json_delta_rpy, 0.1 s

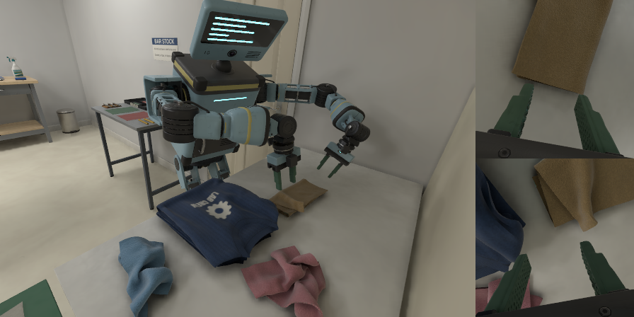R 519 -15 949, 14 13 -98, 4 99 14, 57. L 498 274 900, -27 -34 -90, -93 -14 34, 47. Base. Camera 939 -571 1353, -71 56 -43, 61 79 4

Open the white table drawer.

{"right": {"position": {"x": -9.1, "y": -18.1, "z": 7.2}, "rotation": {"roll": -0.7, "pitch": 0.8, "yaw": -3.1}}, "left": {"position": {"x": -2.8, "y": 3.9, "z": 5.4}, "rotation": {"roll": 1.1, "pitch": -1.9, "yaw": -1.0}, "grip": 0.46}}
